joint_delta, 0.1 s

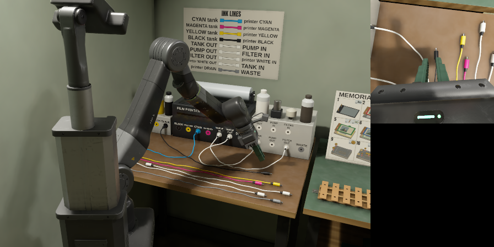R joints 49 42 87 -39 38 80, 341 -542 73, -10 -49 -87, -98 19 0, 15. Torso joints 365. Camera -968 -224 737, 93 -1 -37, -1 -100 0

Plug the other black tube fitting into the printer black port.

R517529489484496536500
